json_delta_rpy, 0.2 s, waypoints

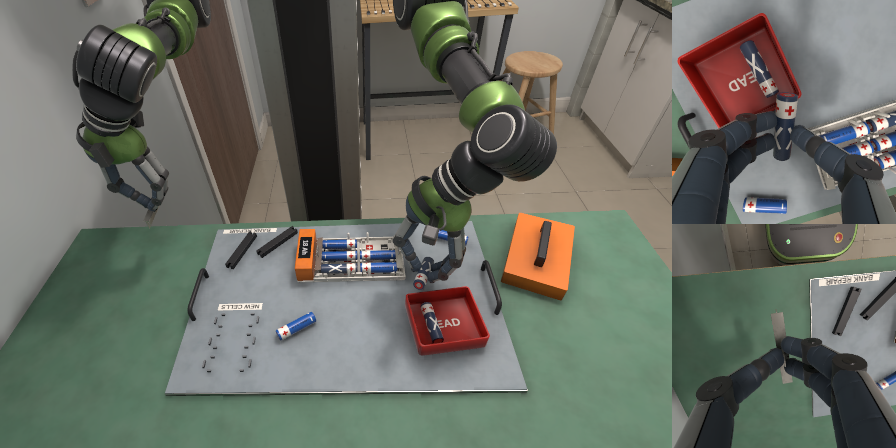R 415 -241 150, 0 9 -100, -1 100 9, 0, tips 0 -8 145, 12 6 146, -12 7 146. L 517 220 78, 15 -9 -98, -40 -92 2, 11, tips 0 14 144, 12 -14 147, -12 -14 147. Base. Camera 923 120 574, -71 -6 -70, -3 100 -6

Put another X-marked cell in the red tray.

{"right": {"position": {"x": -0.6, "y": 0.0, "z": 0.2}, "thumb": {"thumb_x": 0.0, "thumb_y": 6.9, "thumb_z": -2.9}, "index": {"index_x": 0.0, "index_y": -5.5, "index_z": -2.3}, "middle": {"middle_x": 0.0, "middle_y": -5.6, "middle_z": -2.4}}, "left": {"position": {"x": 41.9, "y": 30.6, "z": 0.6}, "rotation": {"roll": 2.6, "pitch": 6.9, "yaw": 21.9}, "grip": 0.00, "thumb": {"thumb_x": 0.0, "thumb_y": -12.9, "thumb_z": -5.7}, "index": {"index_x": 0.0, "index_y": 11.1, "index_z": -4.3}, "middle": {"middle_x": 0.0, "middle_y": 11.9, "middle_z": -4.3}}, "base": {"forward": -0.1, "left": 0.0, "turn_left": 0.0}}
